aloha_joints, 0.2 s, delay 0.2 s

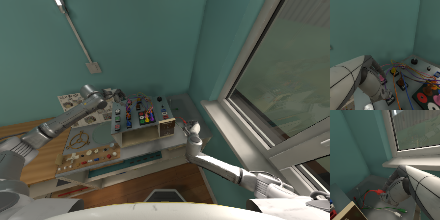R joints 13 33 -60 105 -37 -71 152, 577 -150 981, 68 40 -61, 55 -83 6, 0, tips 17 41 134, 18 63 135, 7 49 68, -11 47 60. L joints 30 56 -37 104 51 -47 53, 686 279 1092, 4 -44 -90, -100 1 -4, 21, tips 14 -25 134, 16 -78 135, 7 -46 77, -11 -44 69. Torso joints 940. Base. Head 0 49. Camera 133 1 1636, 66 0 -75, 0 -100 0
[0.519, 0.976, -0.643, 1.821, 0.894, -0.823, 0.921, 0.21, 0.014, -0.025, 0.134, 0.016, -0.078, 0.135, 0.007, -0.046, 0.077, -0.011, -0.044, 0.069, 0.219, 0.570, -1.040, 1.825, -0.650, -1.246, 2.648, 0.00, 0.017, 0.041, 0.134, 0.018, 0.063, 0.135, 0.007, 0.049, 0.068, -0.011, 0.047, 0.060, 0.940, 0.000, 0.000, 0.000, 0.001, 0.850]

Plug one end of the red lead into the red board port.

[0.610, 0.944, -0.671, 1.823, 0.949, -0.883, 0.895, 0.20, 0.014, -0.024, 0.134, 0.016, -0.077, 0.135, 0.007, -0.046, 0.080, -0.011, -0.044, 0.071, 0.244, 0.701, -0.993, 2.028, -0.674, -1.172, 2.633, 0.00, 0.019, 0.056, 0.129, 0.020, 0.047, 0.129, 0.007, 0.049, 0.068, -0.011, 0.047, 0.060, 0.939, 0.000, 0.000, 0.000, -0.001, 0.850]
